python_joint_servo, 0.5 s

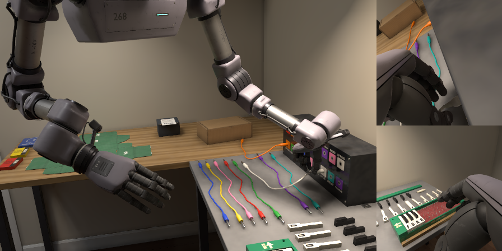R joints -43 5 135 51 -46 -11, 257 -130 252, 10 66 -75, 97 8 21, 96, tips 15 -12 123, 26 105 124, 5 106 125, -16 106 122, -40 102 103. L joints -3 22 70 1 -99 153, 243 530 77, 4 8 -100, 92 -40 0, 23, tips 15 -28 125, 22 -66 125, 5 -65 125, -11 -40 66, -27 -38 60. Torso joints 685. Base. Camera 850 -471 596, -76 58 -29, 62 78 -6
right.servo_j([-0.759, 0.089, 2.349, 0.897, -0.803, -0.198])
right.gripper.move(0.096)
right.move_thumb(0.015, -0.012, 0.123)
right.move_index(0.026, 0.105, 0.124)
right.move_middle(0.005, 0.106, 0.125)
right.move_ring(-0.016, 0.106, 0.122)
right.move_little(-0.040, 0.102, 0.103)
left.servo_j([-0.057, 0.380, 1.227, 0.024, -1.723, 2.673])
left.gripper.move(0.023)
left.move_thumb(0.015, -0.028, 0.125)
left.move_index(0.022, -0.066, 0.125)
left.move_middle(0.005, -0.065, 0.125)
left.move_ring(-0.011, -0.040, 0.066)
left.move_little(-0.027, -0.038, 0.060)
torso.move(0.685)
base.move(0.000, 0.000, 0.000)

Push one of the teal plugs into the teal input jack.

left.servo_j([-0.253, 0.278, 1.530, -0.250, -1.675, 2.379])
left.gripper.move(0.022)
left.move_index(0.022, -0.065, 0.125)
left.move_little(-0.027, -0.038, 0.059)
